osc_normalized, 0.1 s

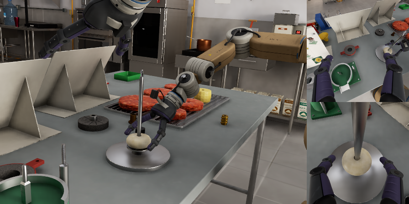R 575 -104 899, 52 55 -66, 73 -69 0, 115, tips 0 -66 146, 0 65 147. L 600 228 1198, 62 -49 -61, -62 -78 0, 126, tips 0 75 146, 0 -74 147. Base. Camera 371 744 1267, 19 -94 -27, -98 -21 6

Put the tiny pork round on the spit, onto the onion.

[-0.024, -0.028, 0.031, 0.000, 0.000, 0.000, -0.82, 0.000, 0.000, 0.000, 0.000, 0.000, 0.000, 0.000, 0.000, 0.000, 0.000, 0.000, 0.000, -1.00, 0.000, 0.000, 0.000, 0.000, 0.000, 0.000, 0.000, 0.000, 0.000]
